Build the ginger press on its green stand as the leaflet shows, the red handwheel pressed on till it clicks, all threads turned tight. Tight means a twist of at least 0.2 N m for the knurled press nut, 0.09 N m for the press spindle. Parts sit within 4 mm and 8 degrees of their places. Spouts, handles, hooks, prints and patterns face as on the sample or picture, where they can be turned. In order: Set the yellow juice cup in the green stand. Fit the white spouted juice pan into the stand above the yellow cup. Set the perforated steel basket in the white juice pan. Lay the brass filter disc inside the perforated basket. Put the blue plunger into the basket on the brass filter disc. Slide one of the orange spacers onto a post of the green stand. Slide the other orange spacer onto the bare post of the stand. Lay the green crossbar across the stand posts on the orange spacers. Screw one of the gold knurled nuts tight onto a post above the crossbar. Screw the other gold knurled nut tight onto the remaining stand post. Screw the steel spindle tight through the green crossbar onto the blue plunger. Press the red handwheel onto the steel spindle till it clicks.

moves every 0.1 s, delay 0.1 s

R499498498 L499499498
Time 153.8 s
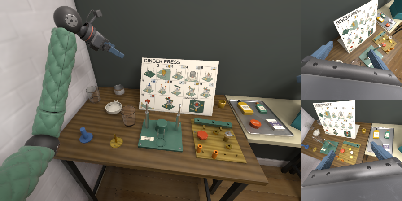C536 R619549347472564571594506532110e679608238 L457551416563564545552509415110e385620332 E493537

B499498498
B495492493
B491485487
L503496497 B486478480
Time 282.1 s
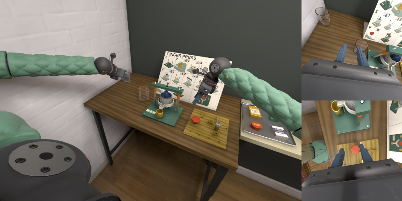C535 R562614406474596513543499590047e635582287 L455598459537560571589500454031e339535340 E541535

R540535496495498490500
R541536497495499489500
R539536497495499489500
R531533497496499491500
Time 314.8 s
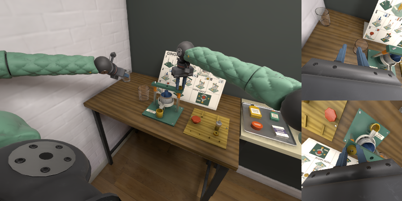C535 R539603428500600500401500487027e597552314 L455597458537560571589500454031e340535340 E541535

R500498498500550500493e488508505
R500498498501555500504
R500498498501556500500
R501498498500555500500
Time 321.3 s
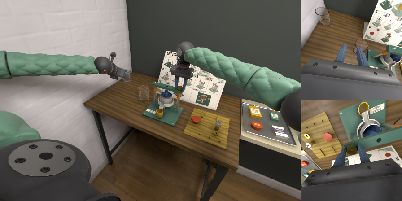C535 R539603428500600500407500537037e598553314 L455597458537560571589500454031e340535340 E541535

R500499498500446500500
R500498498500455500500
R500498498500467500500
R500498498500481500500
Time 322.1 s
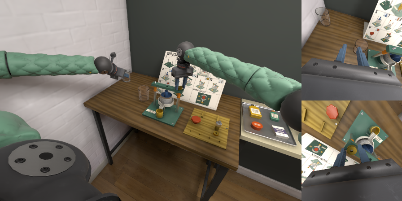C535 R539603428500600500406500465037e597553314 L455597458537560571589500454031e340535340 E541535

R500498498500506500500
R500498498500515500500
R500498498500526500500
R500498498501540500500
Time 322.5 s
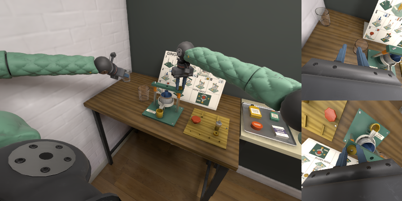C535 R539603428500600500401500487027e597553314 L455597458537560571589500454031e340535340 E541535

R500498498501551500493
R500498498500556500500e488507505
R500498498500555500500
R500498498500556500500
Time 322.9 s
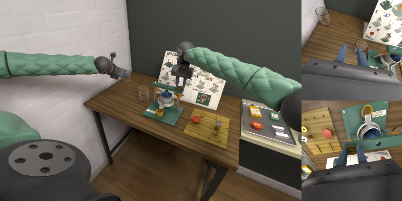C535 R539603428500600500421500561027e597554314 L455597458537560571589500454031e340535340 E541535

R501498498500555500500
R501498498500555500500
R501498497500556500500
R501498497500556500500
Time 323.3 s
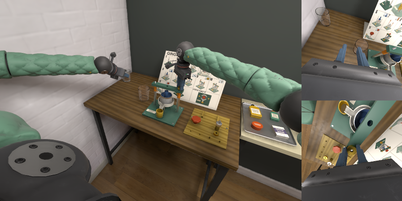C535 R539603428500600500491500600027e597554314 L455597458537560571589500454031e340535340 E541535

R501498497500556500500
R501498497500556500500e487508505
R501498497500557500500
R501498496500556500500
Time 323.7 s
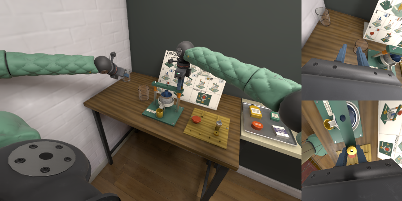C535 R539602428500600500568500573027e597554314 L456596458537560571589500454031e340535339 E541535

R501498496501555500500
R501498496500556500500
R501498496500556500500
R500498496499555500500e486508505 Le504505508
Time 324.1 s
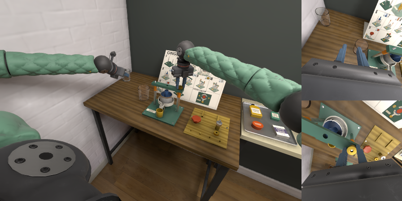C535 R539602428500600501600500499027e598554314 L455596458537560571589500454031e340535339 E541535

R500498496499555500500
R500498496499555501500
R500498496500556501500
R500498496500556500500
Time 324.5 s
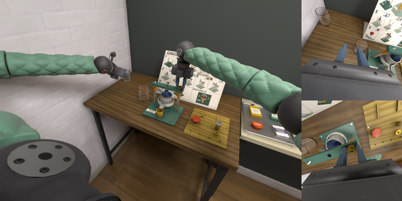C535 R539603428500600501567500426027e597556314 L455597458537560571589500454031e339535339 E541535

R500498496500555501500
R499498496500555501500
R499499496500556500500e486510505
R499499497500555500500
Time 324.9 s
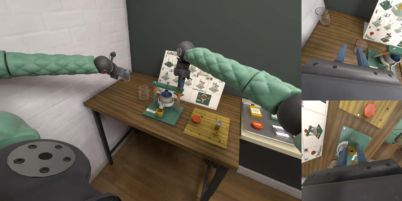C535 R539603428500600500490500400027e597558314 L455597458537560571589500454031e339535339 E541535

R499499497500553501500
R499498497500544501500
R499498497500534500500
R499498497500519500500
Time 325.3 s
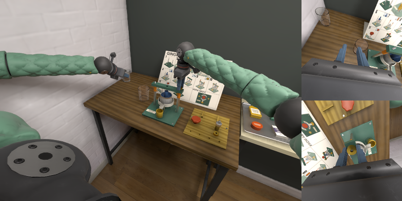C535 R539604428500600500432500427028e597560314 L455597458537560571589500454031e339536339 E541535

R500498498500496500500 L500498498
R500498498500491500500
hold
R500498498500499500504
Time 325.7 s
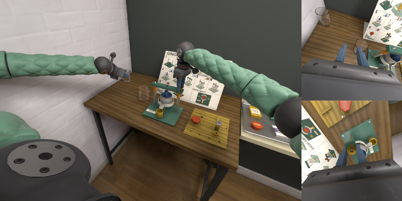C535 R539604428500600500433500426027e597560314 L455597458537560571589500454031e340536340 E541535

hold
R500498498500499500510
R500498498500497500509
R500498498500494500500
R500498498500486500500
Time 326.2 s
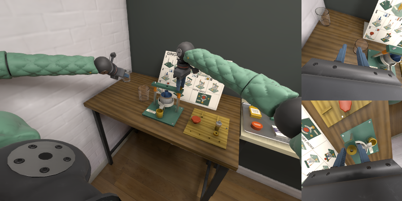C535 R539604428500600500436500424037e597560314 L455597458537560571589500454031e340536340 E541535

R500498498500478500500
R500499498500466500500
R500498498500458500500
R499498498500461500500
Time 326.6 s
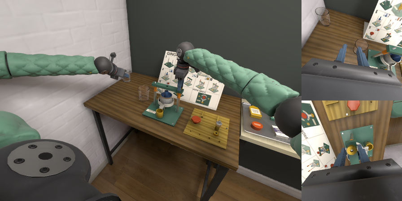C535 R539604428500600500471500404036e597559314 L455597458537560571589500454031e340536340 E541535

R499498498500470500500
R500498498500483500500
hold
hold
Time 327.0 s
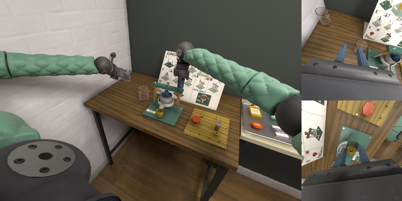C535 R539604428500600500508500400036e597558314 L455597458537560571589500454031e340536340 E541535

hold
R500498498500502500484
R500498498500505500500
R500498498501509500500
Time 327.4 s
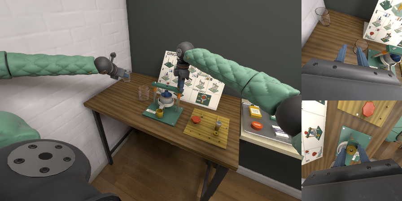C535 R539604428500600500506500400031e596558314 L455597458537560571589500454031e340536340 E541535

R500498497501512500500
R500498497500513500500
R500498497500513500500
R500498497500509500500
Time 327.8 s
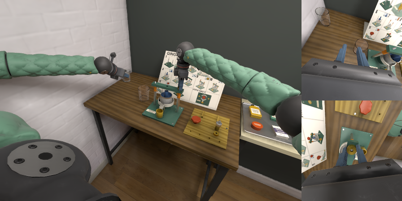C535 R539604428500600500490500400027e597558314 L455597458537560571589500454031e339536339 E541535

hold
R500498497500503500500
hold
R500498497500500500500
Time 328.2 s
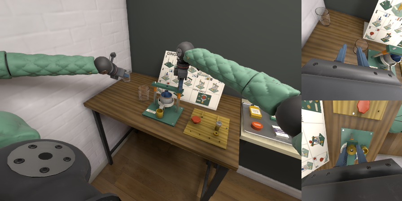C535 R539604428500600500486500401027e597558314 L455597458537560571589500454031e340536339 E541535

hold
hold
hold
R500498497500500500512
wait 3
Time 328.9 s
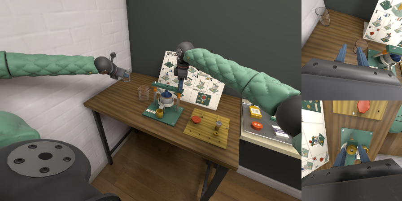C535 R539604428500600500486500401039e597558314 L455597458537560571589500454031e340536339 E541535

hold
hold
hold
R500498498500491500500 L500498498500500500515
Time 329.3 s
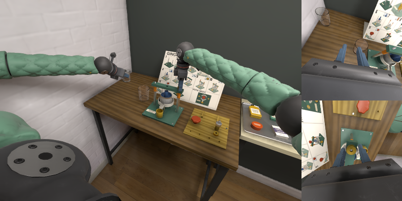C535 R539604428500600500486500401039e597558314 L455597458537560571589500454031e340536340 E541535

R500498498500478500500
R500498498500462500500
R500498498500451500500
R501498498500445500500
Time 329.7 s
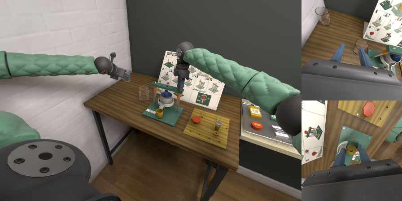C535 R539604428500600500527500404039e597557314 L455597458537560571589500454046e340536340 E541535

R500499498500445500500
R500499498500445500500
R500498498500444500500
R500497498500444500500
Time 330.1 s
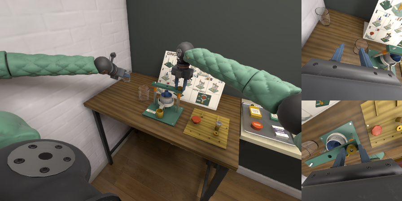C535 R539604428500600500589500454039e597556314 L455597458537560571589500454046e340536340 E541535

R500498498500445500500
R500498498500446500500
R500498498500446500500
R500498498500445500500e487504506
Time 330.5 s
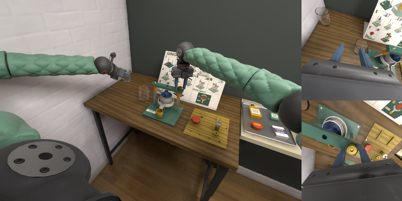C535 R539604428500600500594500534039e597554314 L455597458537560571589500454046e340536340 E541535

R500498498500445500500
R500498498500445500500
R501498498500447500500
R501499498500456500500
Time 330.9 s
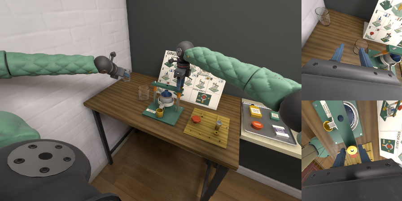C535 R539603428501600500539500592039e597553314 L455596458537560571589500454046e340535339 E541535

R500497498500470500500 L501498498
R500491498500483500500 L507500495499499500500
R500486498 L514503490498498501500
R500487499 L525506484496497501500
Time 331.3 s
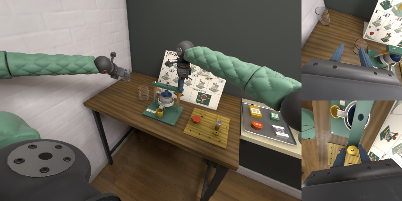C535 R539601428501600500501500600039e597552314 L457597457536561571589500455046e340537341 E541535

R500489499501501501500 L535509479493496501500
R499487499502504503500 L540511476492496501500
R500483499504508505500 L543511474492495502500
R504479501506511507500 L544512472492495502500
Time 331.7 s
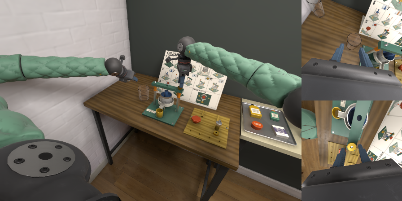C535 R539596429498600502505498600039e599550313 L472602449531568566592497460046e348545353 E541535

R509479505507513509500 L544511473492495502500
R515483509507514510500 L544512473491495501500
R520487512507514510500 L544512473491495501500
R523489513507514510500 L544512473491495502500e540531536
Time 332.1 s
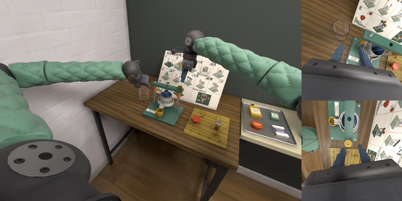C535 R544589432486598514525490596039e607551310 L491608438525577559594494468046e360558367 E541535

R525489514508514510500e508513497 L545512472491495502500
R525490513508514510500e507514497 L545512472492495502500
R526490513508515510500e507515496 L545513471492494502500
R525488514508515510500 L544511473492494501500
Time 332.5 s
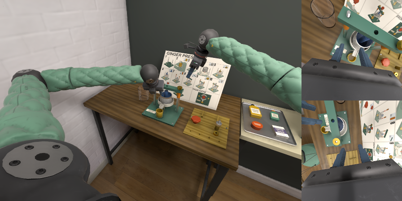C535 R554586439476593528546485587039e614556305 L510615426518585550597493476046e378570380 E541535

R526490514508514510500 L544512472491495501500
R525489514507514509500 L543511473491495502500
R526488514508515509500 L545512471491495502500
R526489514508514510500 L545512472492495502500
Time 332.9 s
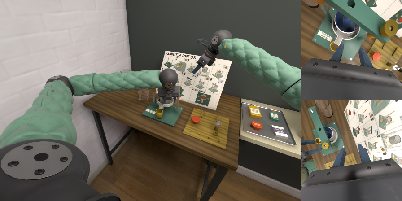C535 R565582446472585544567485573039e619559301 L529620415512591540599493485046e400583390 E541535

R526489513508514510500 L544511472492495501500
R527488514508515510500 L544511472492495501500e555522512
R527488514508514510500 L544511472491495501500e555521509
R526488513507514509500 L544510473492495501500e555520506
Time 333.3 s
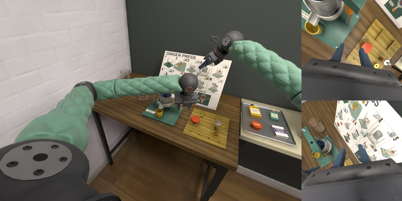C535 R576577453470575559582489555039e623563298 L548626403508595529600494493046e422591395 E541535

R526489513507514509500 L544511472492495502500
R523490511507512508500 L543511472492495502500
R520491509506510507500 L544511472491495501500
R515492507505508505500 L545511472491495501500
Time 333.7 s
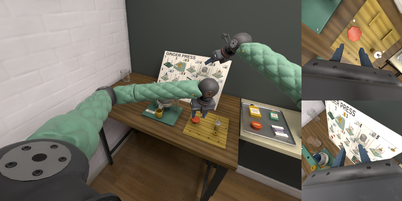C535 R587574459474565571592496538039e625565297 L566632392503599517600496502046e444600396 E541535

R510494504503506504500 L542512473492495501500
R505495501502504502500 L533516478493495501500
R502496500502502501500 L524519483493496501500
L512516491495497501500
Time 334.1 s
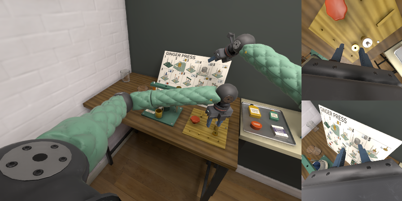C535 R590572461476561576595499530039e625565296 L582639382500600505600499510046e460607393 E541535

R500498498 L504512496498498500500
L501508497499499500500
L500504498499500500500
hold
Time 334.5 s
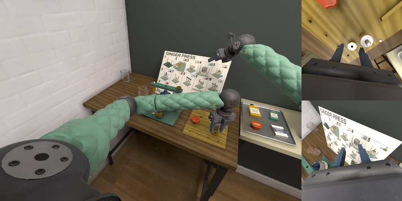C535 R590572461476560576595499530039e625566296 L585644380500600501599500512046e461609392 E541535

hold
hold
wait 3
R499497498
hold
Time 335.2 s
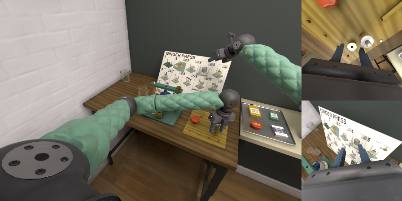C535 R590572461476560576595499530039e625566296 L585644380500600500599500512046e461609392 E541535

hold
hold
L501503498
L501508498500499500500
L500509498
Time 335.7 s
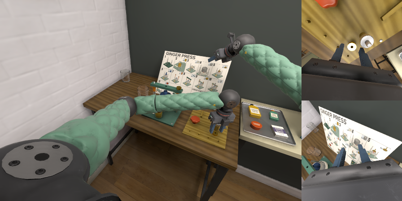C535 R590572461476560576595499530039e625565296 L585646380500600500599500512046e461610391 E541535

L500507499
L500505499
L500503499
hold
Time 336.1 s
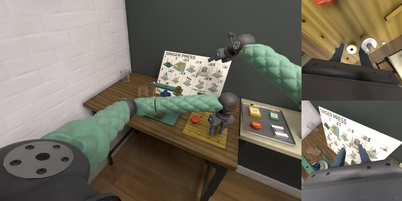C535 R590572461476560576595499530039e625565296 L585649380500600500599500513046e461611391 E541535

hold
hold
L500498498500500499474
hold
L500499499500500500500
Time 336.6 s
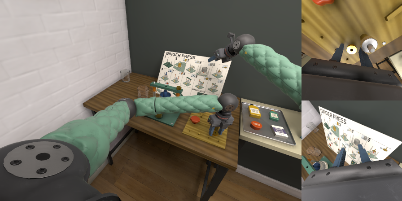C535 R590572461476560576595499530039e625565296 L585649380501600500599499513038e460612391 E541535

hold
hold
hold
L500499498500500500504
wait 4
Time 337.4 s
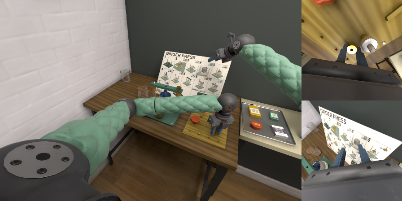C535 R590572461476560576595499530039e625566296 L585649380500600500599500513027e460612391 E541535

L500492499
L500486499
L500486499
L500487498500499500500
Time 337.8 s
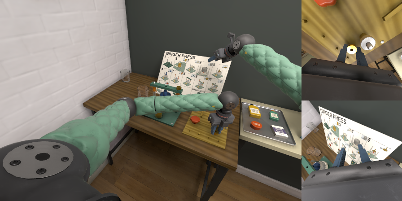C535 R590572461476560576595499530039e625565296 L585646380500600500599500513027e461610391 E541535

L499481499500497500500
L496472500500495500500e502479509
L484466505500493500500e489469514
L471464510500491500500e476473512
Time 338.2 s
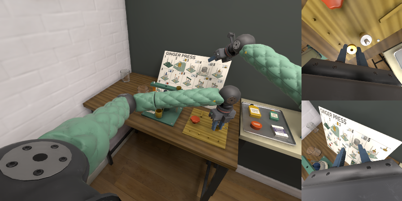C535 R590572461476560576595499530039e625565296 L582635382500600500598500520027e458602395 E541535

L462466513500491500500e467473510
L459468514500491500500e463469509
L458468514500491500500e462473506
L458469514500491501500
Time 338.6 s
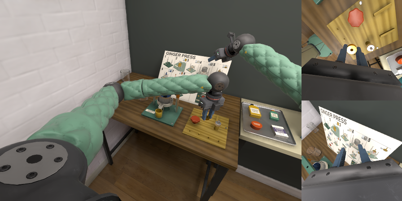C535 R590572461476560576595499530039e625565296 L565622388501600500594499533027e441589399 E541535

L460469516500491501500
L461471517500491501500
L460472519500490500500
L459473521500490500500
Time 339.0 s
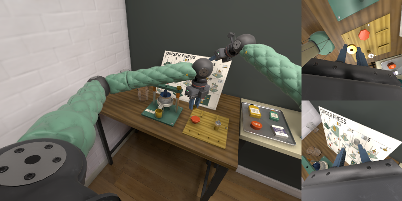C535 R591572461476560576595499530039e625565296 L548610396501600500589499546027e424582398 E541535

L459474525500490500500
L462477526500491500500
L463479530500490501500
L466482533500490501500
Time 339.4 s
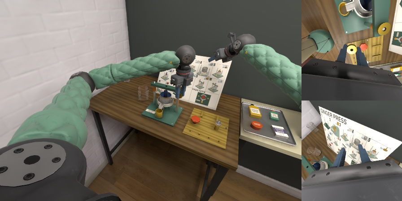C535 R591572461476560576595499530039e626566296 L531600408500600500581500559027e409576395 E541535

L468485536500490500500
L468487539500491500500
L469490540501491500500
L470491541501491500500e488492496
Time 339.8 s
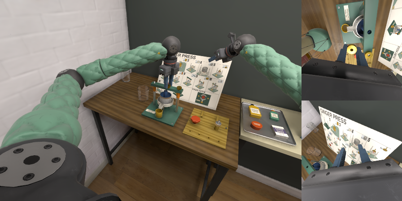C535 R591572461476560576595499530039e626566296 L517596426501600500572500570027e399572392 E541535

L471492542501491500500
L473492541500491500500
L477496534500492500500
L482501527501493500500
